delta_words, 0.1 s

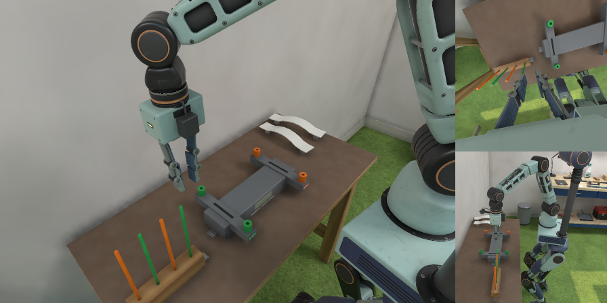R -102 405 435, 2 100 0, 72 -2 70, 26. Base. Camera 704, -2 62 79, 100 4 0

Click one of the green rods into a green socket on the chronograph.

R left 14 down 3 near 18 tipleft 1 B500500500
